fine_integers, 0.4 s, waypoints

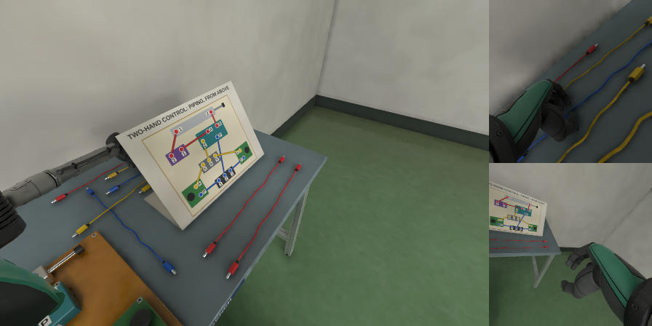R 432 -315 1141, 13 30 -94, 82 50 27, 31, tips 15 24 124, 23 70 125, 6 70 126, -10 40 66, -21 39 60. L 572 569 797, 14 -11 -98, -56 -83 1, 6, tips 17 -31 107, 18 -62 108, 6 -43 74, -10 -40 66, -22 -39 60. Base. Head 18 36. Camera 125 27 1335, 71 24 -66, 30 -95 -3
43179,-31546,114071,-14695,-26963,-5149,3118,1506,2364,12415,2348,6996,12535,590,6969,12559,-973,4049,6581,-2113,3932,5952,57206,56942,79686,29366,-8931,2623,648,1722,-3131,10672,1804,-6229,10826,623,-4331,7443,-989,-4012,6614,-2172,-3897,5968,0,0,0,3069,6345

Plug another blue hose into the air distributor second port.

43102,-31599,114067,-14659,-26959,-5082,3099,1528,2389,12487,2346,6979,12581,589,6987,12565,-975,4051,6587,-2092,3933,5961,57206,56942,79086,29429,-9068,2561,654,1727,-3138,10671,1810,-6274,10791,579,-4327,7480,-988,-4086,6546,-2139,-3929,5925,-8,15,-11,3069,6345
